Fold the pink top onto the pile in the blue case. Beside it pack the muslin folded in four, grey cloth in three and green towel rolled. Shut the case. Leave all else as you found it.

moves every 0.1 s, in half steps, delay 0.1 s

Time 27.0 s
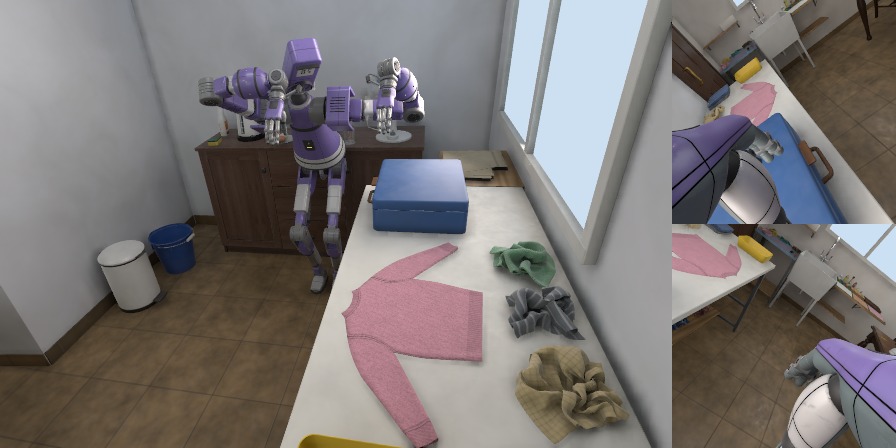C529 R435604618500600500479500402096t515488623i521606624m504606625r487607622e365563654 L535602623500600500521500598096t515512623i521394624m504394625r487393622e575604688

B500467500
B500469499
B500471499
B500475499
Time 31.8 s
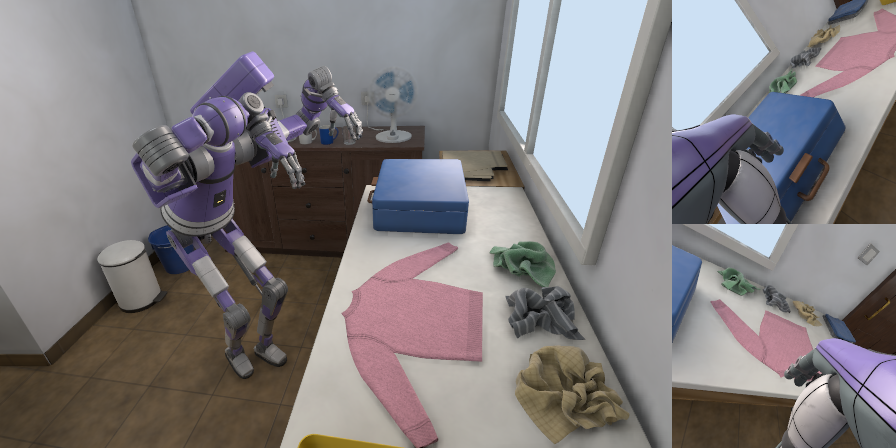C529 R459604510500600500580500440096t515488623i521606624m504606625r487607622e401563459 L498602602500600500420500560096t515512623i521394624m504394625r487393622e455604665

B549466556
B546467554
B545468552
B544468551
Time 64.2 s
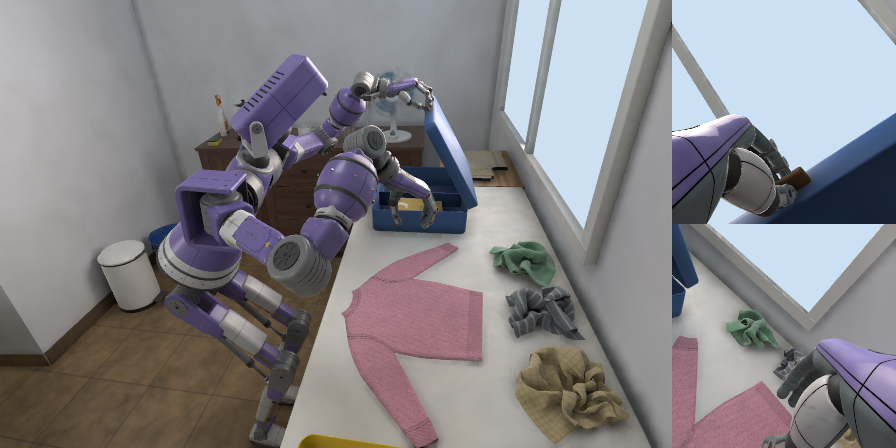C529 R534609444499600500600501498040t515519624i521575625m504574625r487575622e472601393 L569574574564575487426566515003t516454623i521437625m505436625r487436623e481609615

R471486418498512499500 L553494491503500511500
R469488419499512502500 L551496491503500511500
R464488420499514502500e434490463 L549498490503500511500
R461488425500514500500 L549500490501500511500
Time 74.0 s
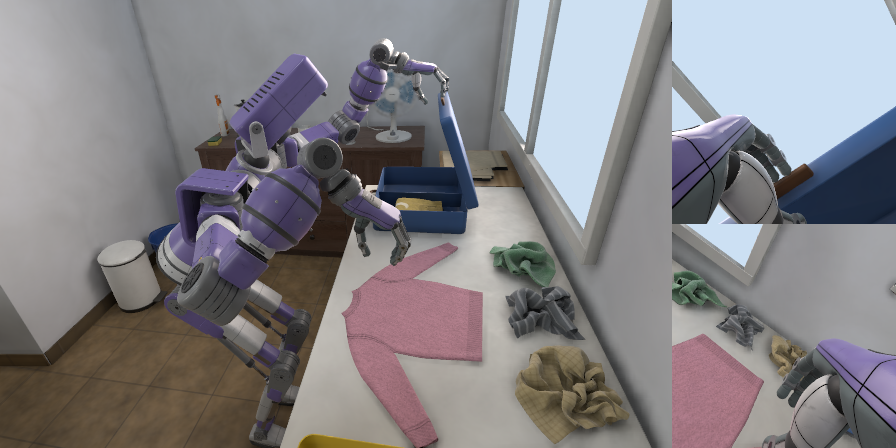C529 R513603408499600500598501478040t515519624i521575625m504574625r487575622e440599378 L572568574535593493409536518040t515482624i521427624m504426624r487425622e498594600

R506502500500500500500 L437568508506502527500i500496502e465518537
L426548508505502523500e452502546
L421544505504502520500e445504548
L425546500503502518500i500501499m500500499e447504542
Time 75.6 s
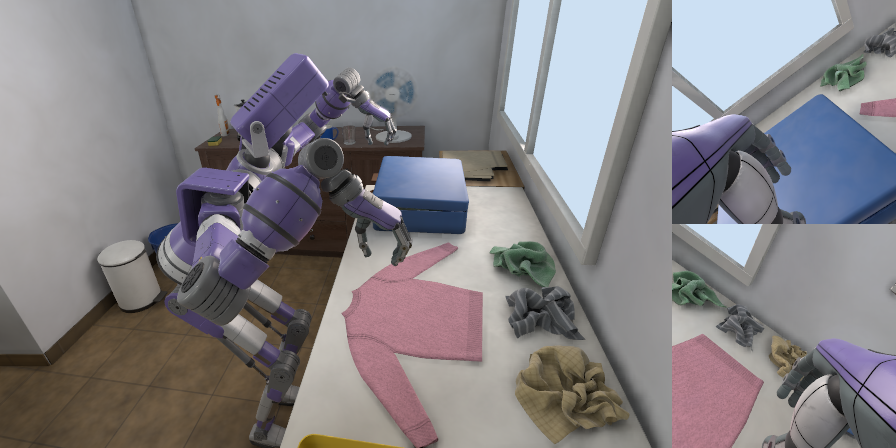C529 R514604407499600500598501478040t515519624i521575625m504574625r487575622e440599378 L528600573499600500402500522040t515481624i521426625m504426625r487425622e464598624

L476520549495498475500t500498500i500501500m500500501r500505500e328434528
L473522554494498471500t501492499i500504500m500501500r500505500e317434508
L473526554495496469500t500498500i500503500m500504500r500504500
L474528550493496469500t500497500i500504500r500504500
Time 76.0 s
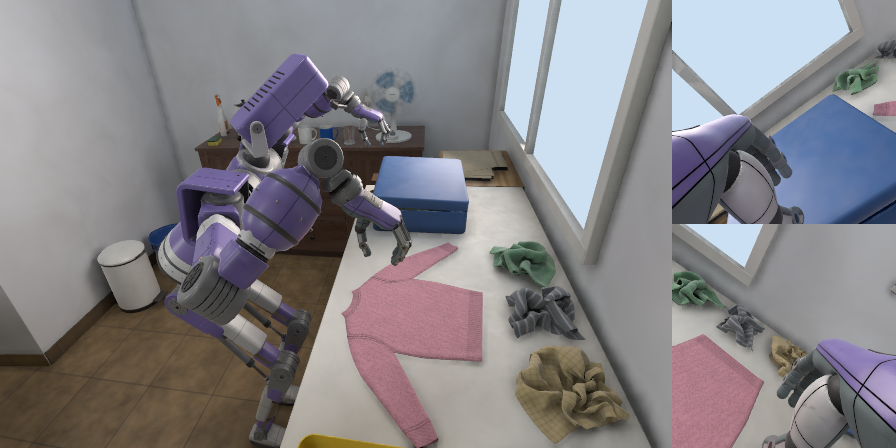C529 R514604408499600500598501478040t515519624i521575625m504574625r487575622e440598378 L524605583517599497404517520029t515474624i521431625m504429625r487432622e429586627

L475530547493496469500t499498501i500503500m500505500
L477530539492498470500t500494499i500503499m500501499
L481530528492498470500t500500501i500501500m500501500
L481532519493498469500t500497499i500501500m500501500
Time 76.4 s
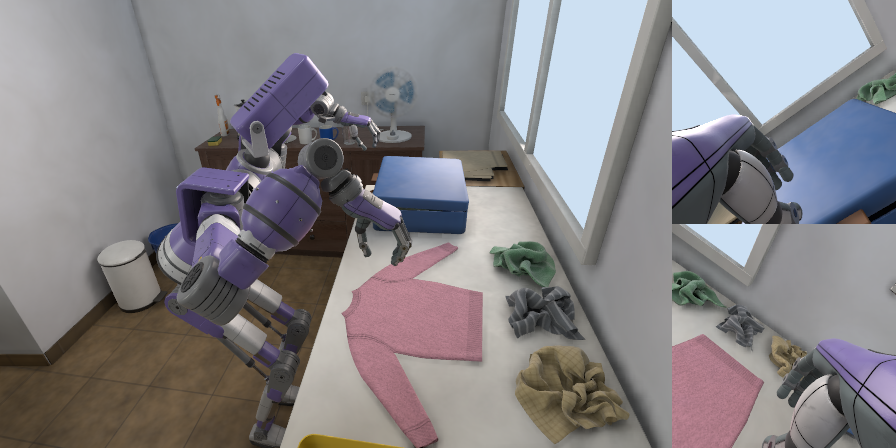C529 R514604408499600500598501478040t515519624i521575625m504574625r487575622e440598378 L520611591538592493409539517020t515470624i521435625m504435625r487435622e408589621

L484532512495498469500t501491497i500505499m500504499
L485534508494500471500t500499500i500499500m500500501
L486538506494500471500t500504502i500499501m500499501
L486540506494500471500t499506502e463542478
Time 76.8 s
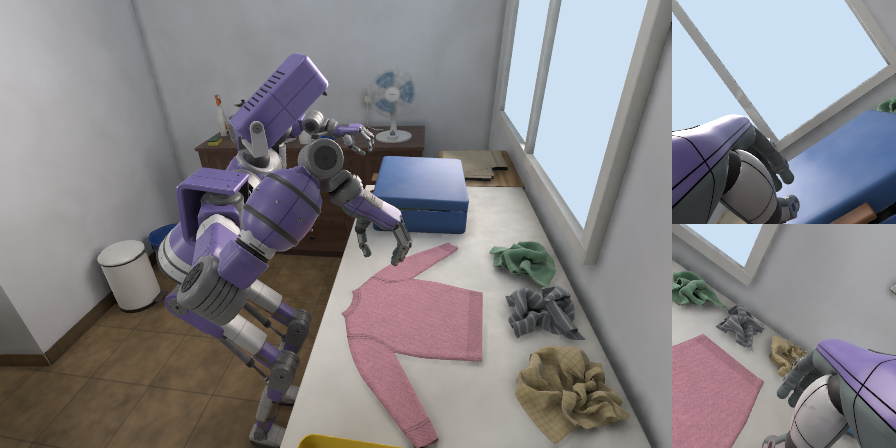C529 R514604408499600500598501478040t515519624i521575625m504574625r487575622e440598378 L517617594557581490420558514015t515467623i521436625m504436625r487435622e396595616

L486540504495502469500e471530480
L490540505495502469500e485506489
L491540508494500471500e495498496
L490540505494500471500
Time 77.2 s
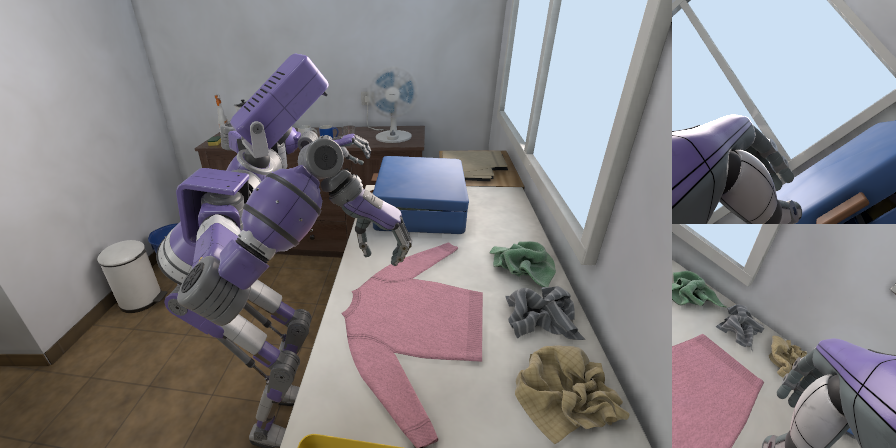C529 R514604408499600500598501478040t515519624i521575625m504574625r487575622e440599378 L515625595574566487435575512020t515471625i521435626m504435626r487435622e392599613

L493536502494502471500
L496532501494502471500
L497532497494502471500e521526515
L498530493492502470500e534528519
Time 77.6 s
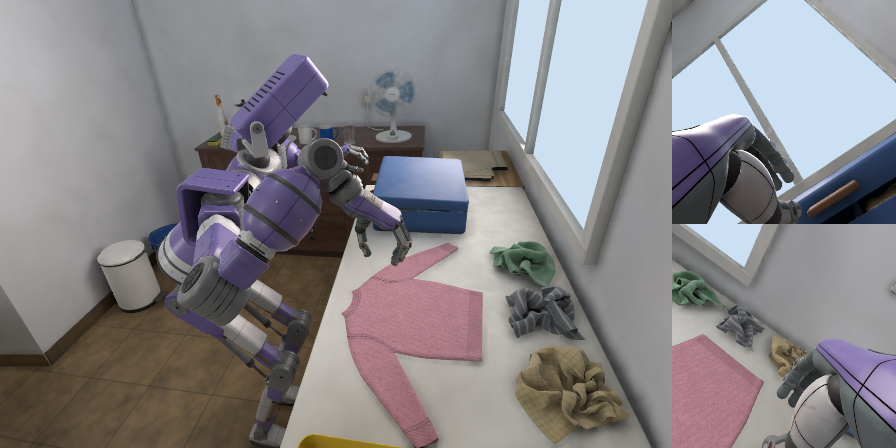C529 R514604408499600500598501478040t515519624i521575625m504574625r487575622e440599378 L514631595585551484450586510020t515471625i521436626m504435626r487435622e393603614

Re498502499 L500530487492500470500e536534520
L500528481494500471500e534548513
L500524473495502469500e541548515
L501522469495504469500e591500543
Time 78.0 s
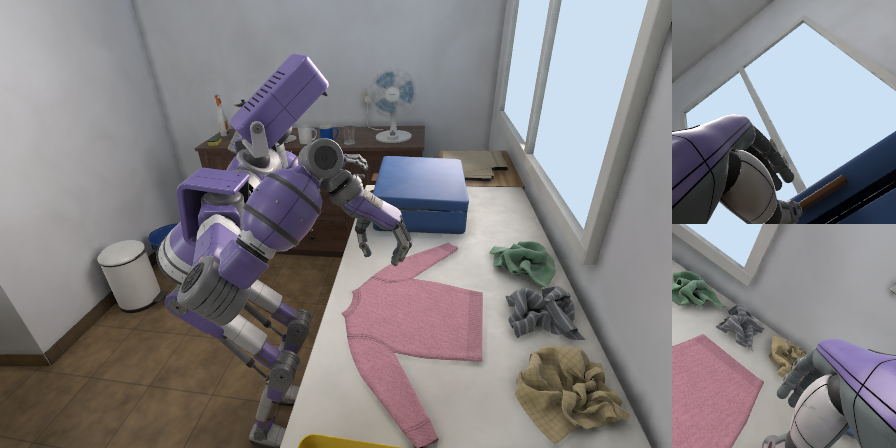C529 R514604408499600500598501478040t515519624i521575625m504574625r487575622e440599378 L514637592594527482473596505020t515471625i521436626m504435626r487435622e402613618

Re502500501 L503512476498504474500e652436564
Re501500498 L503516482497500484500e684422555
L504516487496498492500e634458527
Le553494506
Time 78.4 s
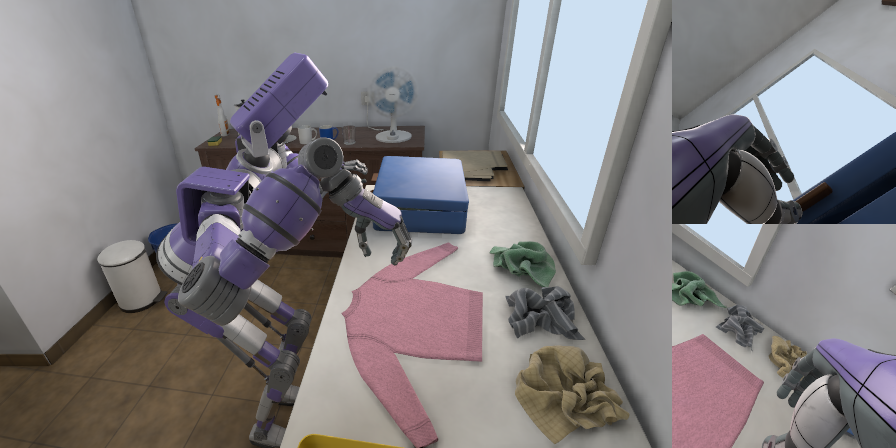C529 R514604408499600500598501478040t515519624i521575625m504574625r487575622e440599378 L514640587597512479489599503020t515471625i521436626m504435626r487435622e432602628

hold
hold
L518500495499500497500
L535498490e549506503
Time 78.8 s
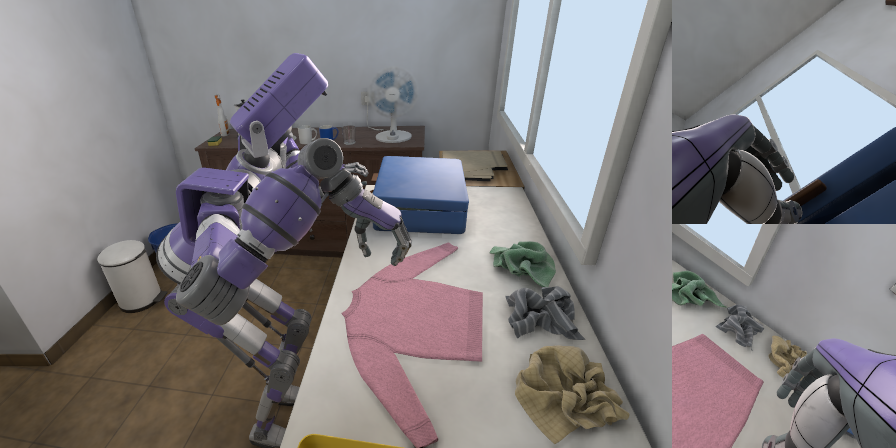C529 R514604408499600500598501478040t515519624i521575625m504574625r487575622e440598378 L514640587597511480490599502020t515471625i521436626m504435626r487435622e433602628

L542498486499500496500e561506500
L536500486499500496500e551506499
L524500491
hold
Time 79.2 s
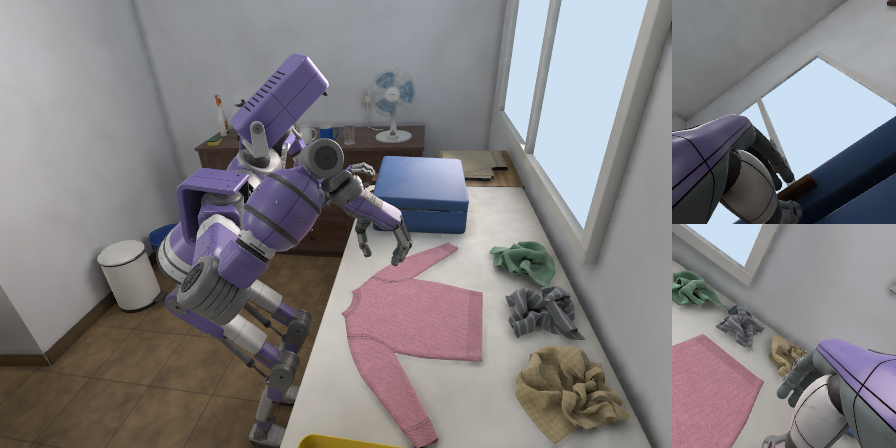C529 R514604408499600500598501478040t515519624i521575625m504574625r487575622e440598378 L523640584598507480493600501020t515471625i521436626m504435626r487435622e445604628

hold
hold
L502484501499500502500
Re501500498 L504466501501500504500e463478503
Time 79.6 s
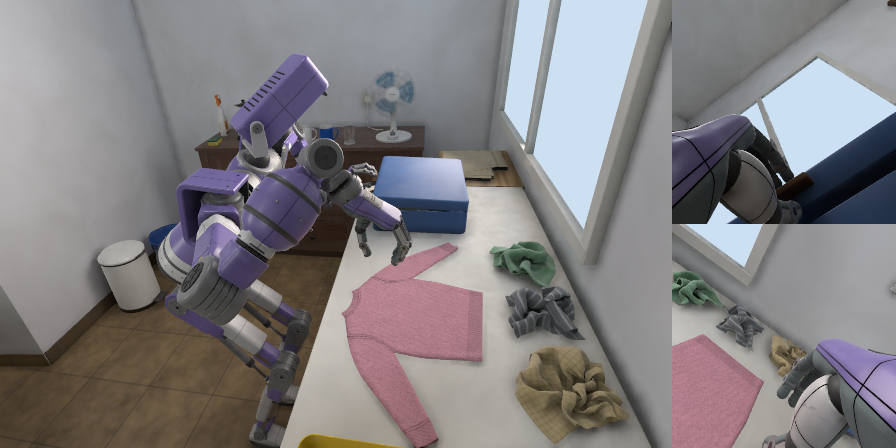C529 R514604408499600500598501478040t515519624i521575625m504574625r487575622e440598378 L523640584598507480493600501020t515471625i521436626m504435626r487435622e444603628

L506448502501500509500
L508436500503500511500
L513426498502500513500
L520420498503500518500
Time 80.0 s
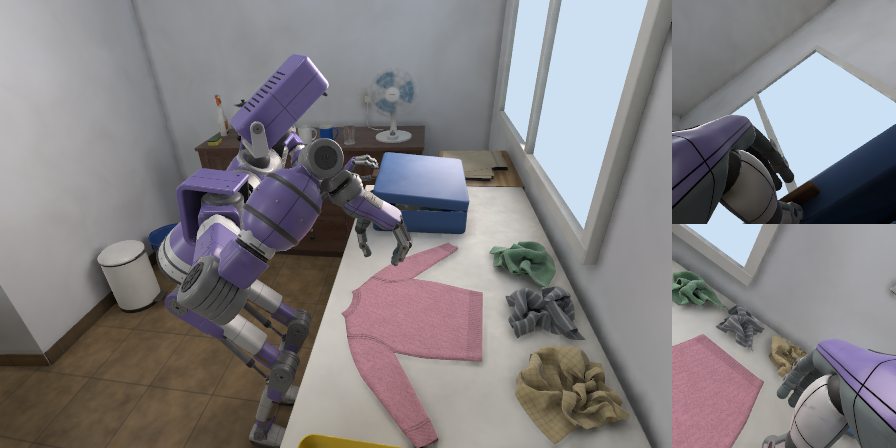C529 R514604408499600500598501478040t515519624i521575625m504574625r487575622e440598378 L525629584597514480486599503023t515473625i521436626m504435626r487435622e430596628

L524420497504500520500t500497499
L526420496506500521500
L529424494504500520500e457486489
L533424494504500520500t499496499e475488492
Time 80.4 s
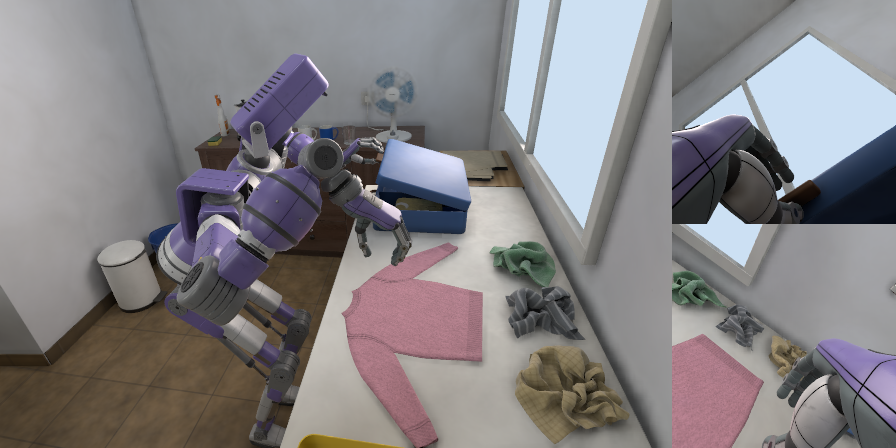C529 R514604408499600500598501478040t515519624i521575625m504574625r487575622e440598378 L530613583594529481472596506022t516473625i521436626m504435626r487435622e419591625

L538426493504500520500
L542430492504500520500t499496499
L545430491504500520500
L547432492504500520500
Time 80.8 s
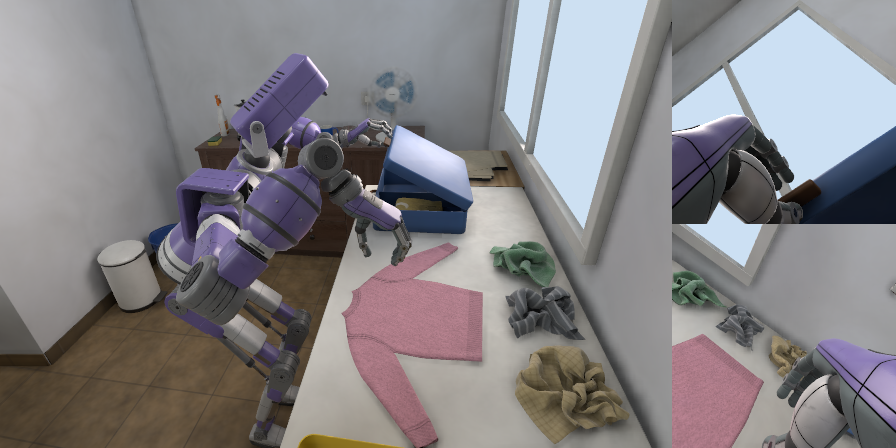C529 R514604408499600500598501478040t515519624i521575625m504574625r487575622e440598378 L537600582589542482459591508022t515472624i521436626m504435626r487435622e419587625

L551434491504498520500t500496499e546406481
L555436490504498520500e550386467
R500500500 L557440486503500516500e551390457
L559442485502500513500e551402451
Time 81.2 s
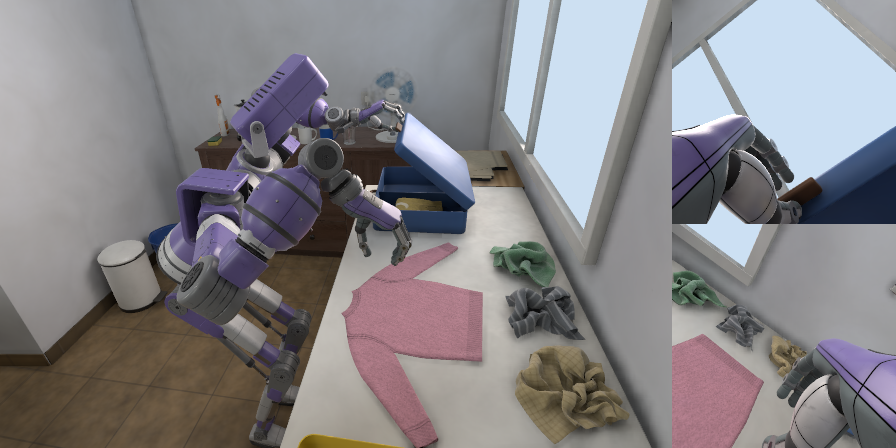C529 R514604408499600500598501478040t515519624i521575625m504574625r487575622e440598378 L547588580581556484445583511020t515470624i521436626m504435626r487435622e428568621

L561446486503500511500e554414448
L564448484503500511500t500498500e555424446
L565452485503500511500e557438446
L565458485501500511500t500499500e558450447
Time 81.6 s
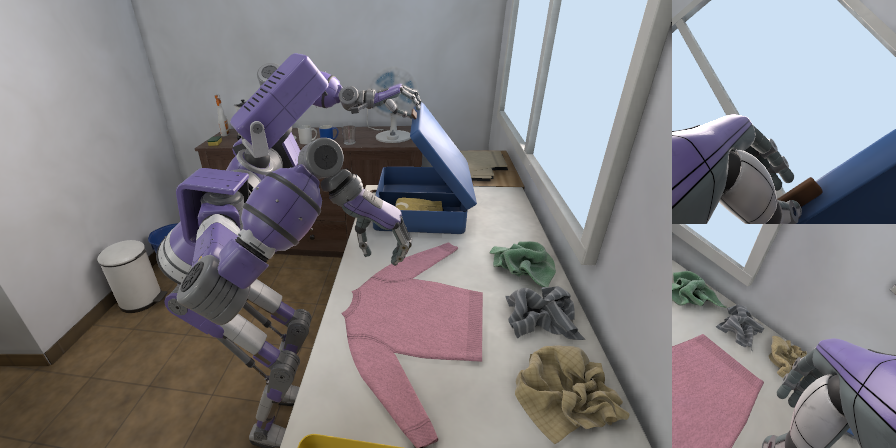C529 R514604408499600500598501478040t515519624i521575625m504574625r487575622e440598378 L561576577574566485436576513020t515470624i521436626m504435626r487435622e442546607

L570462484503500511500e562462450
L572464483503500511500e566474456
L572468483503500511500e568486463
L574472483502500513500t501500500e573496468
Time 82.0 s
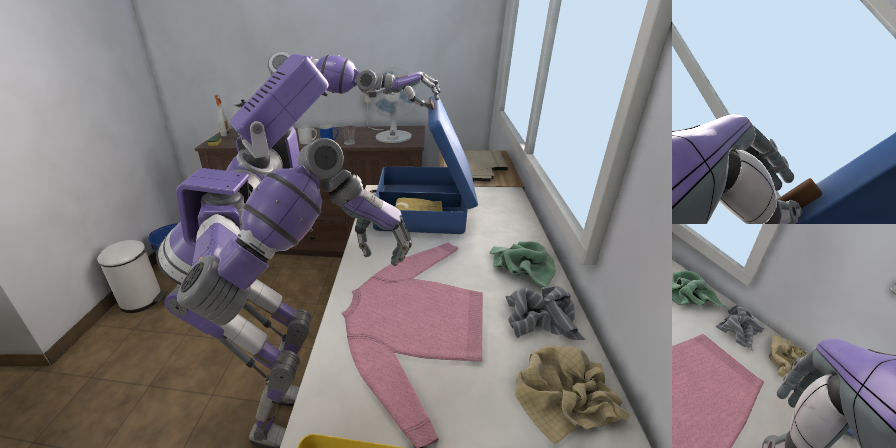C529 R514604408499600500598501478040t515519624i521575625m504574625r487575622e440598378 L574569574569571486430570514020t514470624i521436626m504435626r487435622e452541600

L576476484502500513500
L579480487503498511500
L580484485501500509500e585534483
L576486484502500507500e583542484
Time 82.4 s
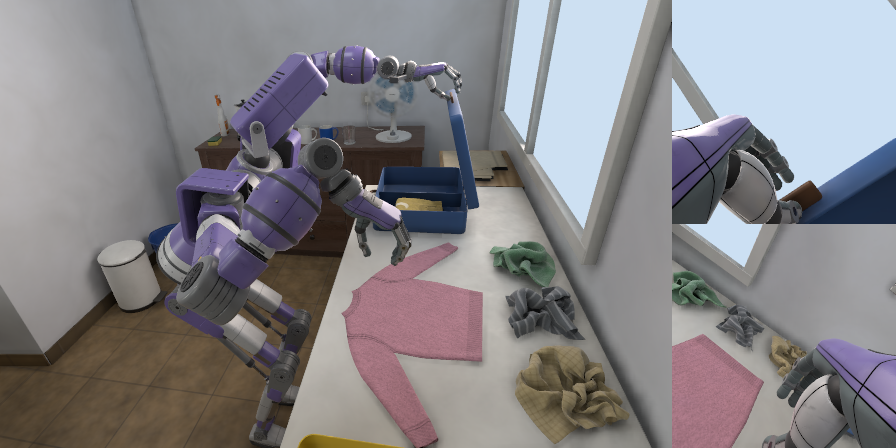C529 R514604408499600500598501478040t515519624i521575625m504574625r487575622e440598378 L591564570560579488423562516020t515471624i521436626m504435626r487435622e473544593

L569492488501500504500e576540480
L560496489499500502500t500501500e566536477
L549498490499500502500e556536476
L540498492e547532477
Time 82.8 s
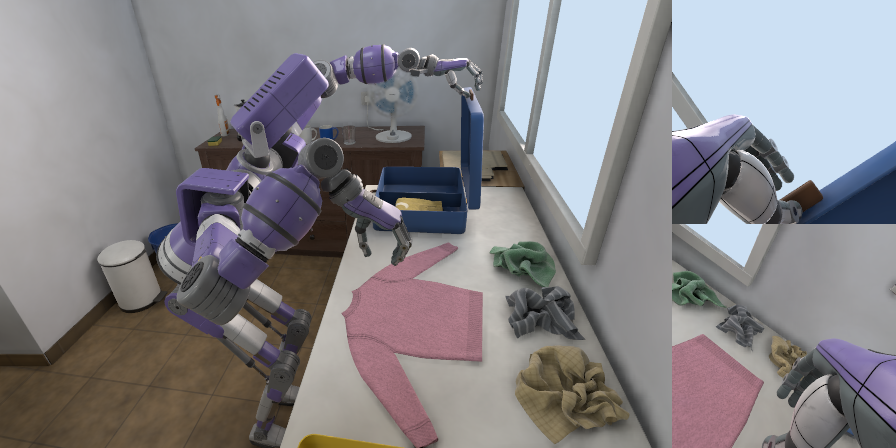C529 R514604408499600500598501478040t515519624i521575625m504574625r487575622e440598378 L605563567557581488420558516021t515471624i521436626m504435626r487435622e488552588

L525500495502500501500e526520485
Le510506495
L500498500
hold
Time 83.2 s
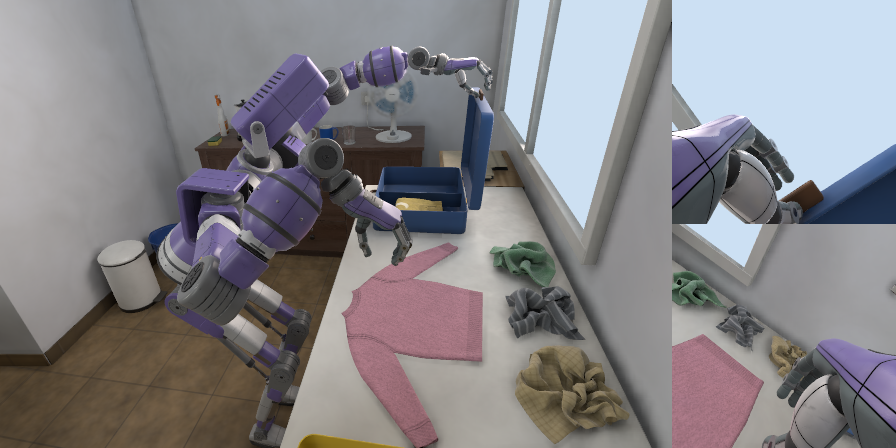C529 R514604408499600500598501478040t515519624i521575625m504574625r487575622e440598378 L609563566556582488420557517021t515472624i521436626m504435626r487435622e491555586

hold
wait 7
L503500499
L507502498499500497500
L509502497499500496500
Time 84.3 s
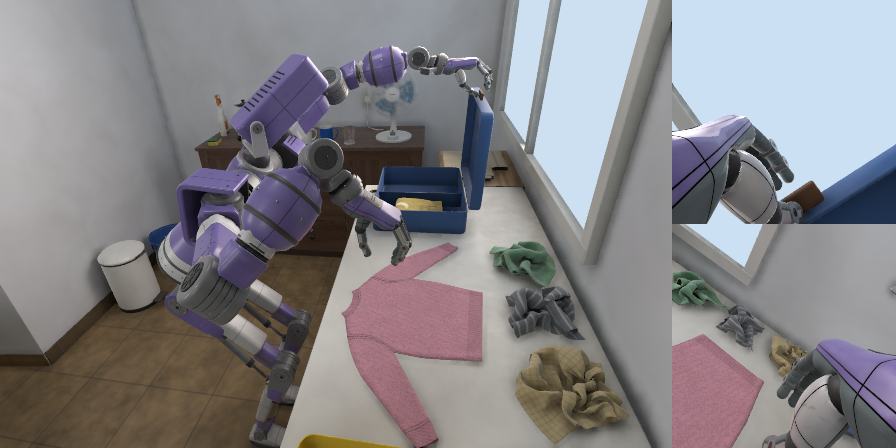C529 R514604408499600500598501478040t515519624i521575625m504574625r487575622e440598378 L609562566556582488420558517021t515472624i521436626m504435626r487435622e492555586

L511502497499498496500
L511500497499498496500e508512500
L509502497499500496500
L511502497499500496500
